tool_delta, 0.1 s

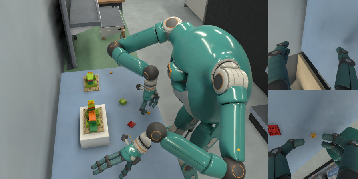R 73 879 924, -1 100 0, 60 0 80, 42, tips 0 -30 130, 12 29 130, -12 28 130. L -91 801 509, -71 65 -25, 58 76 30, 126, tips 0 75 145, 12 -74 147, -12 -74 147. Base. Camera 907, 0 63 78, 100 0 0

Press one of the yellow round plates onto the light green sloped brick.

R501500516500500500489t500506500i500495500m500495500 L500500500
